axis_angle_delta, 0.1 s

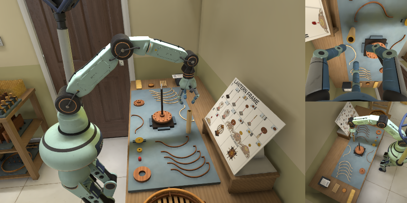R 602 96 246, -1 3 -100, -88 48 3, 55, tips 0 -36 147, 30 18 146, -30 17 147. Base. Camera 377 -892 851, 2 86 -52, 100 -6 -5

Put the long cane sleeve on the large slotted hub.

position: 1.3 -1.1 -0.8; rotation: -0.77 -0.55 -0.33 1.5; gripper: 5.6; thumb: 0.0 0.0 0.0; index: 0.1 0.1 0.0; middle: -0.1 0.0 0.0
base: 0.0 0.0 0.0
